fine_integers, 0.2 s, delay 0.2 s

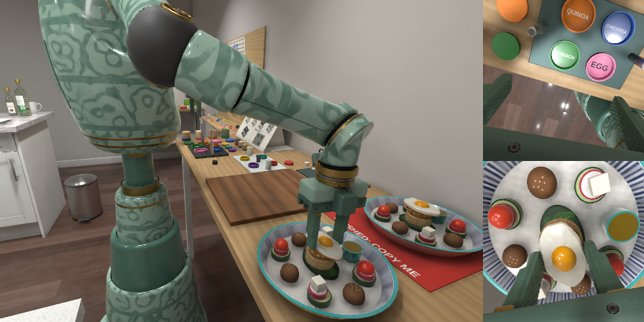R 287 -586 73, -1 0 -100, 98 -17 -1, 46. L 307 353 192, 0 0 -100, 0 -100 0, 110. Base. Camera -33 -863 357, 42 85 -32, 90 -44 2
28721,-58577,7296,-24045,-20184,121,4631,30710,35279,19170,31413,6,40,11000,0,0,0

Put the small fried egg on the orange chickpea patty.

28732,-58593,7163,-24023,-20171,-12,6331,30734,35276,19162,31413,5,40,11000,-1,0,-2
